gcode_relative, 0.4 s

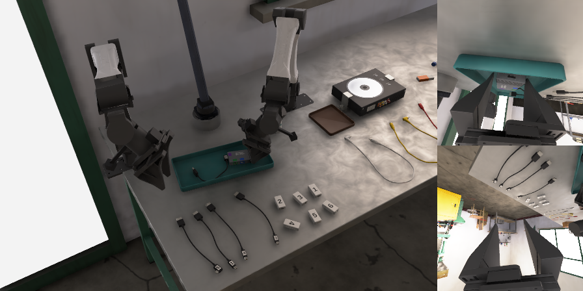R 409 -285 235, 49 52 -70, -82 55 -17, 51. L 241 57 18, -19 -57 -80, 95 -31 -1, 62. Camera 1173 -442 1056, -67 28 -68, 43 90 -6

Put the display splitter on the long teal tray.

T2 G91 G1 X-2.9 Y1.3 Z1.2 A0.3 B0.8 C-0.4 S66.2
